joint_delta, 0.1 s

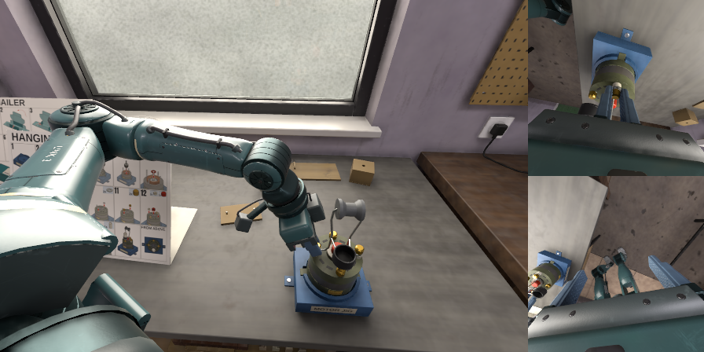R joints 108 65 -84 122 -71 105 -98, 351 -261 284, 1 0 -100, -37 -93 0, 110. L joints 85 58 -91 131 77 -63 18, 386 121 143, 23 -37 -90, 84 54 -1, 14. Torso joints 435. Base. Camera 101 48 526, 66 44 -61, 55 -83 0

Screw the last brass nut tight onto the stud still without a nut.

R501499500500500500501500 L496497512427650498155486 B500500500
